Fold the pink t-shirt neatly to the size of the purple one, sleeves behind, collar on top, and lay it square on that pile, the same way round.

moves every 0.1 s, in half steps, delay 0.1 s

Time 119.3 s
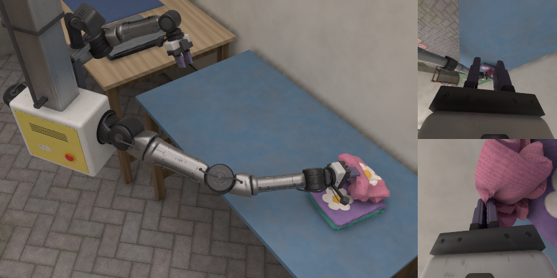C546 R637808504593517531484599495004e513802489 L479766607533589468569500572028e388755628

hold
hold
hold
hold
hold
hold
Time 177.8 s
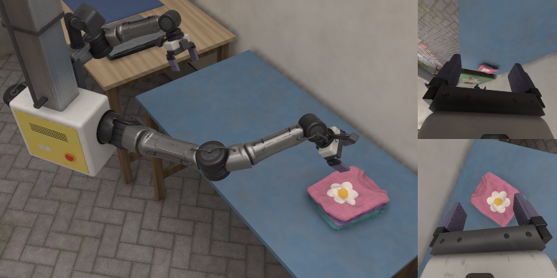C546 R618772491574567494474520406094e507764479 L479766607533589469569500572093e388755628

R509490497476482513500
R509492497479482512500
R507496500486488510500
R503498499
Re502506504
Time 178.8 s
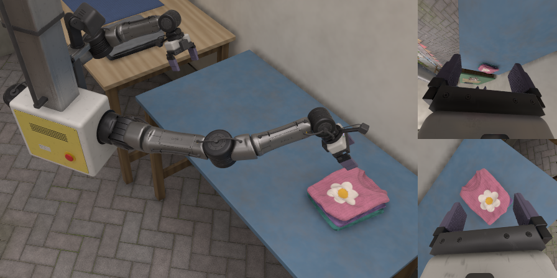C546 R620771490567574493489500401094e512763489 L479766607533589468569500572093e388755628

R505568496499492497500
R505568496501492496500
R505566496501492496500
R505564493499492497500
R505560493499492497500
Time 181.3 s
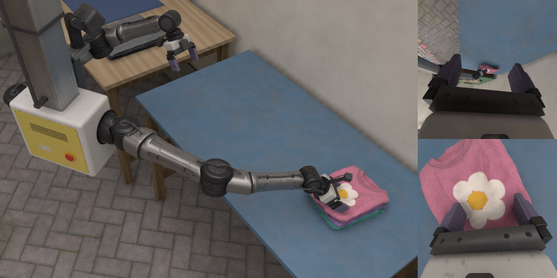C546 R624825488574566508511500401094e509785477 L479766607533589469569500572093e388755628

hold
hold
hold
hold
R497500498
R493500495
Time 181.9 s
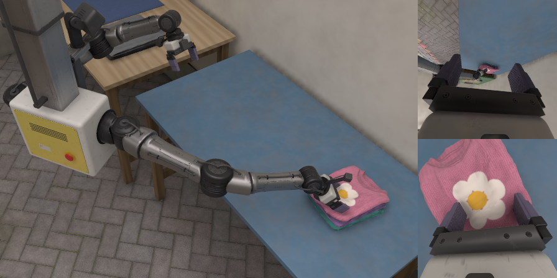C546 R624826488574566508511500401094e509785477 L479766607533589468569500572093e388755628

R490500493
R488502492
R488502492
R489500495
R494500498
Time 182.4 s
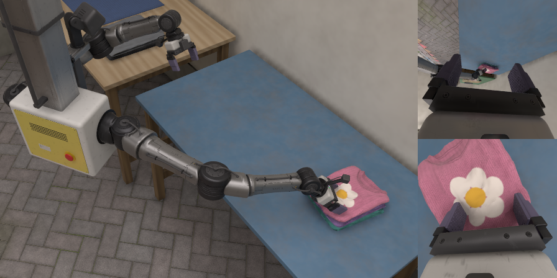C546 R621826487574566508511500401094e507785474 L479766607533589468569500572093e388755628

hold
hold
hold
R498504499
R498506499
R500508500
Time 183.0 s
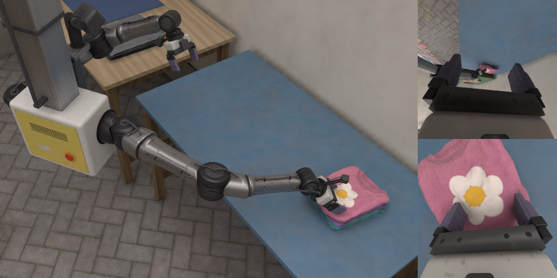C546 R621826487574566508511500401094e506785473 L479766607533589468569500572093e388755628

R500508500
R497506498
R493502495
R492502494
R489502495
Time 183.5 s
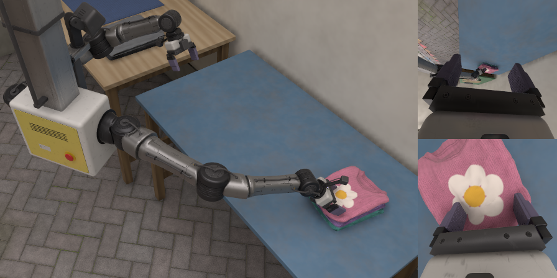C546 R620827486574566508511500401094e506785473 L479766607533589468569500572093e388755628

R489502495
R489500495
R491500496
R492500497
hold
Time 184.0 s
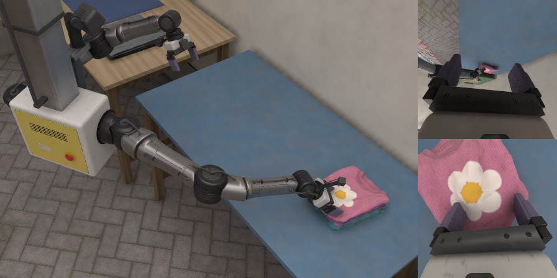C546 R618827485574566508511500401094e503785470 L479766607533589468569500572093e388755628

hold
hold
R500504500
R500506500
R500508500
R499506502
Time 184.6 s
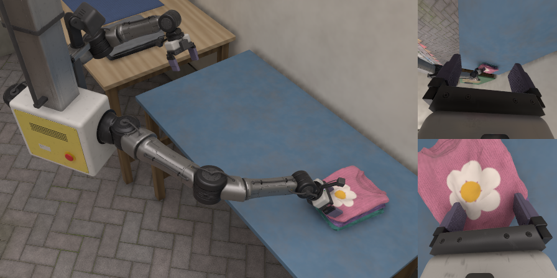C546 R618828485574566508511500401094e503785469 L479766607533589468569500572093e388755628

R496504499
R492502497
R490502493
R490502493
R490502493
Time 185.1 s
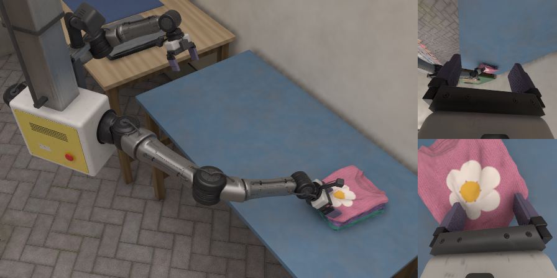C546 R617828484574566508511500401094e502784468 L479766607533589468569500572093e388755628

R491502496
hold
hold
hold
hold
hold
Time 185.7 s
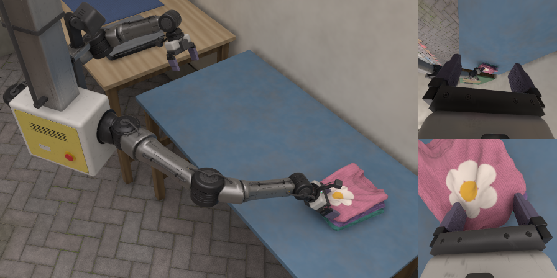C546 R615828483574566508511500401094e501784467 L479766607533589468569500572093e388755628

hold
Re502486501
Re504474505 Le497498501
Re504468508
Re504474508
Re504476508
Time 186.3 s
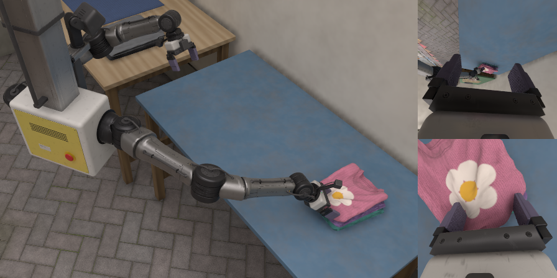C546 R615828483574566508511500401094e502780468 L479766607533589468569500572093e388755628

Re504478508
Re506472512
R498496499
R498484499
R498468499
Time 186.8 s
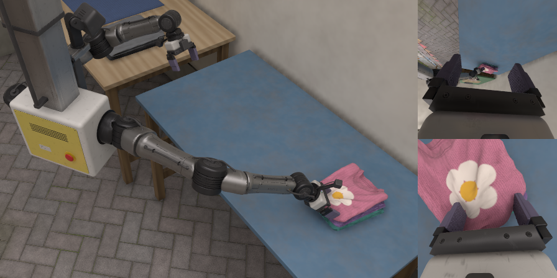C546 R615828484574566508511500401094e503774470 L479766607533589468569500572093e388755628

R498462499
R500458500
R502456501
R502456501
R502454501501504503500e499478504
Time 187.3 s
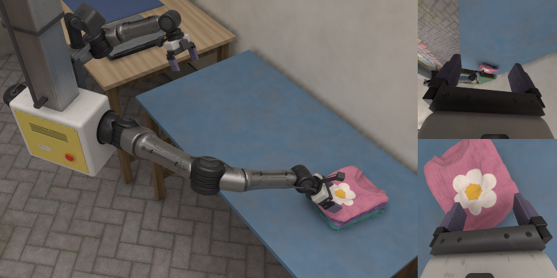C546 R615817484574566508511500401094e501771468 L479766607533589468569500572093e388755628

R502454501499506504500
R503452502499508504500
R505452503501508503500
R504450505501508503500
R504450505501508503500
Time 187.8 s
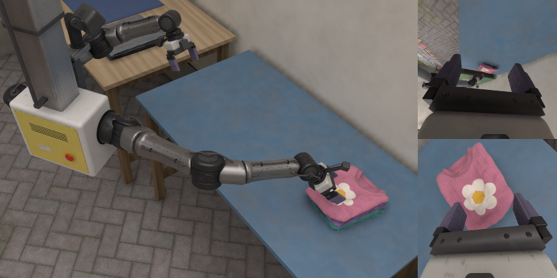C546 R616805484573569504505500400094e502766470 L479766607533589468569500572093e388755628

R505448506501508503500
R506448509499508504500
R508446510499508504500
R508444510501508503500
R508444510501508503500
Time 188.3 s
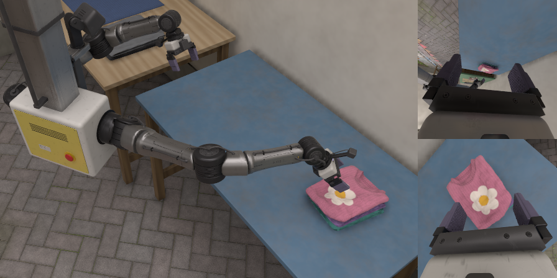C546 R617791486570571499498500400094e504763474 L479766607533589469569500572093e388755628

R509442511499508504500
R510440514499508504500
R510438514501508503500
R509438511499508502500
R509446511499506502500
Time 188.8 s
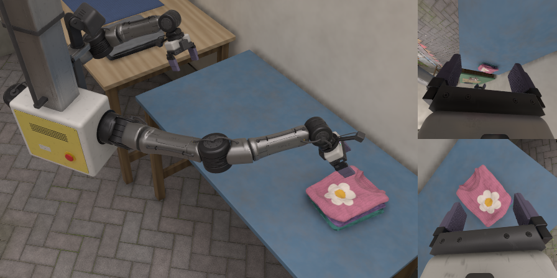C546 R619775489567574494491500400094e508760482 L479766607533589469569500572093e388755628

R506468509
hold
hold
hold
hold
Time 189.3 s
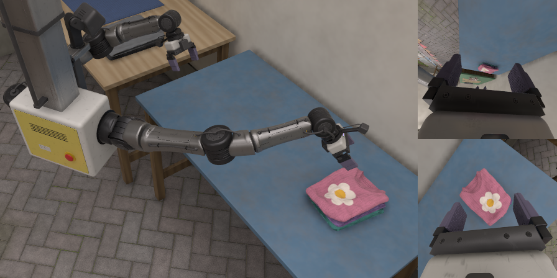C546 R620770490567574492489499401094e511757489 L479766607533589468569500572093e388755628

R499498502
R484496506e484486474
R465498508501500498500e466480444
R448500508
R439504511499500497500
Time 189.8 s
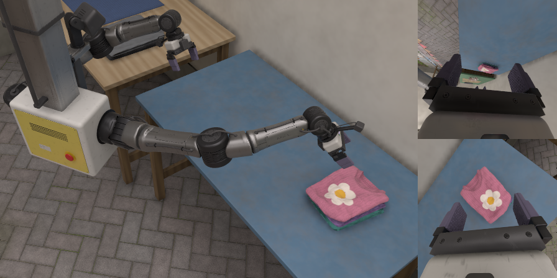C546 R616769492567573492489500401094e507755484 L479765607533589468569500572093e388755628

R430502513499500497500
R425500516501500496500
R423498517
R420500517499500497500
R418500516499500497500
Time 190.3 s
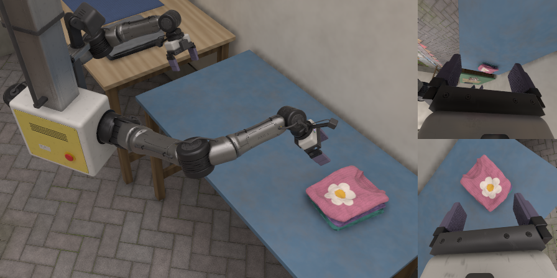C546 R597770496570571492488500401094e493748467 L479766607533589468569500572093e388755628

R420498517501500496500
R421496519501500496500
R424496518
R431498515499498497500
R436496514498498496500e463498477
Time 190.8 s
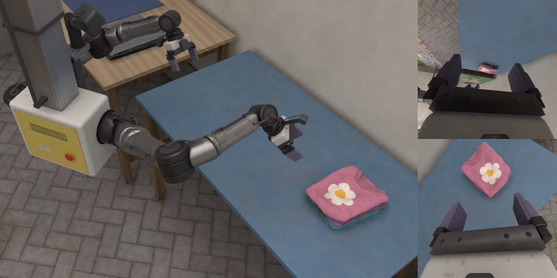C546 R576770500572569492488500401094e478743457 L479766607533589468569500572093e388755628

R445496513e477520474
R456496511499500497500e487530476
R475498507e495520487
Re499508494
hold
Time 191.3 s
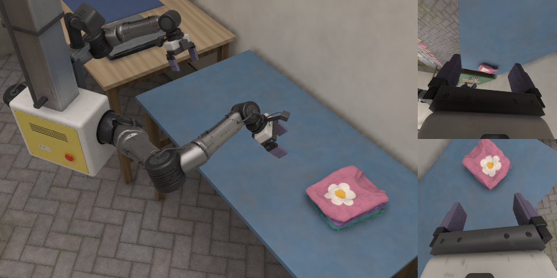C546 R565769503574566491489500401094e472746451 L479766607533589468569500572093e388755628

hold
R500500500
hold
hold
hold
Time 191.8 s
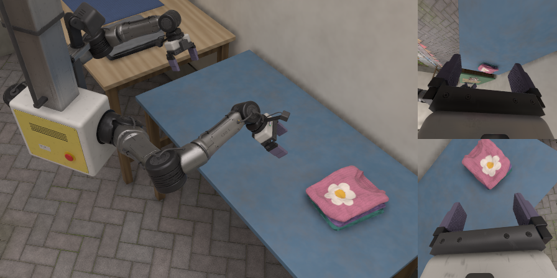C546 R566769503574567491489500401094e472746451 L479766607533589468569500572093e388755628

hold
hold
hold
hold
hold
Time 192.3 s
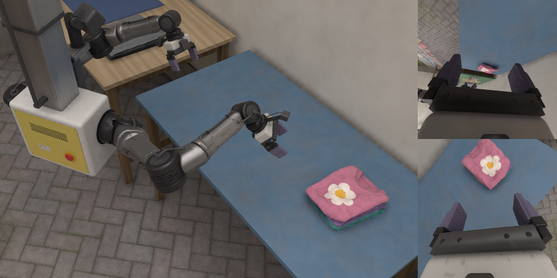C546 R566769503574567491489500401094e472746451 L479766607533589468569500572093e388755628

done
